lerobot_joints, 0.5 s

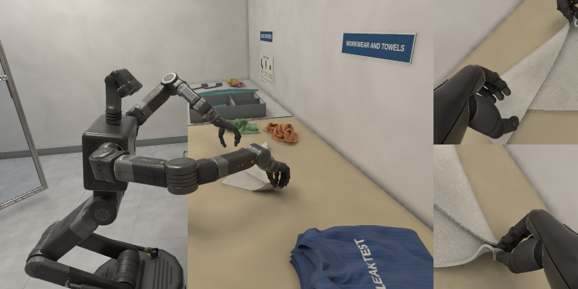R joints 105 38 -99 69 100 -41 -7, 706 -190 849, 12 8 -99, 81 56 14, 0, tips 15 37 125, 21 51 126, 4 52 126, -12 47 122, -28 49 109. L joints 137 31 -118 108 75 -56 75, 562 78 934, 8 -2 -100, -98 16 -8, 37, tips 15 -21 124, 21 -73 125, 4 -73 126, -13 -73 122, -27 -75 109. Torso joints 164. Base. Camera 371 -1199 1458, 9 92 -37, 99 -12 -6
{"right_j1.pos": 105.3, "right_j2.pos": 38.3, "right_j3.pos": -98.6, "right_j4.pos": 69.0, "right_j5.pos": 100.0, "right_j6.pos": -40.7, "right_j7.pos": -6.9, "right_grip.pos": 0, "right_thumb_x.pos": 14.8, "right_thumb_y.pos": 36.8, "right_thumb_z.pos": 124.7, "right_index_x.pos": 20.9, "right_index_y.pos": 51.4, "right_index_z.pos": 125.9, "right_middle_x.pos": 4.3, "right_middle_y.pos": 52.3, "right_middle_z.pos": 125.9, "right_ring_x.pos": -12.4, "right_ring_y.pos": 47.0, "right_ring_z.pos": 121.8, "right_little_x.pos": -27.8, "right_little_y.pos": 49.3, "right_little_z.pos": 109.3, "left_j1.pos": 136.6, "left_j2.pos": 30.7, "left_j3.pos": -118.1, "left_j4.pos": 108.0, "left_j5.pos": 75.1, "left_j6.pos": -55.9, "left_j7.pos": 75.4, "left_grip.pos": 38, "left_thumb_x.pos": 14.9, "left_thumb_y.pos": -20.9, "left_thumb_z.pos": 124.4, "left_index_x.pos": 21.0, "left_index_y.pos": -72.9, "left_index_z.pos": 125.1, "left_middle_x.pos": 3.8, "left_middle_y.pos": -72.7, "left_middle_z.pos": 125.7, "left_ring_x.pos": -12.7, "left_ring_y.pos": -73.3, "left_ring_z.pos": 121.8, "left_little_x.pos": -27.5, "left_little_y.pos": -75.1, "left_little_z.pos": 109.4, "t1.pos": 164.2, "forward.pos": 0.0, "left.pos": 0.0, "turn_left.pos": 0.0}

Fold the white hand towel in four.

{"right_j1.pos": 105.2, "right_j2.pos": 38.2, "right_j3.pos": -98.6, "right_j4.pos": 68.8, "right_j5.pos": 100.1, "right_j6.pos": -40.7, "right_j7.pos": -7.0, "right_grip.pos": 0, "right_thumb_x.pos": 19.2, "right_thumb_y.pos": 73.2, "right_thumb_z.pos": 105.3, "right_index_x.pos": 19.0, "right_index_y.pos": 30.1, "right_index_z.pos": 115.6, "right_middle_x.pos": 4.9, "right_middle_y.pos": 40.9, "right_middle_z.pos": 119.8, "right_ring_x.pos": -12.3, "right_ring_y.pos": 47.5, "right_ring_z.pos": 121.7, "right_little_x.pos": -27.7, "right_little_y.pos": 49.3, "right_little_z.pos": 109.3, "left_j1.pos": 139.1, "left_j2.pos": 23.1, "left_j3.pos": -115.3, "left_j4.pos": 108.8, "left_j5.pos": 82.6, "left_j6.pos": -63.2, "left_j7.pos": 82.6, "left_grip.pos": 38, "left_thumb_x.pos": 14.8, "left_thumb_y.pos": -21.2, "left_thumb_z.pos": 124.4, "left_index_x.pos": 20.9, "left_index_y.pos": -73.3, "left_index_z.pos": 124.8, "left_middle_x.pos": 3.8, "left_middle_y.pos": -72.6, "left_middle_z.pos": 125.7, "left_ring_x.pos": -12.6, "left_ring_y.pos": -73.4, "left_ring_z.pos": 121.8, "left_little_x.pos": -27.7, "left_little_y.pos": -75.0, "left_little_z.pos": 109.7, "t1.pos": 164.9, "forward.pos": 0.0, "left.pos": 0.0, "turn_left.pos": 0.0}
